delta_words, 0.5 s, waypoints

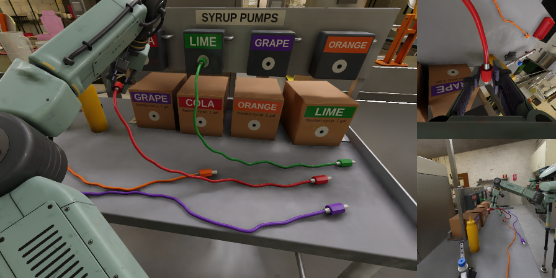R -259 187 535, -53 80 26, -85 -50 -19, 24. Camera 429, 0 57 82, 100 0 0

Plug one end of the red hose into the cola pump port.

R right 33 up 49 away 67 cw 21 tipleft 10 close 24
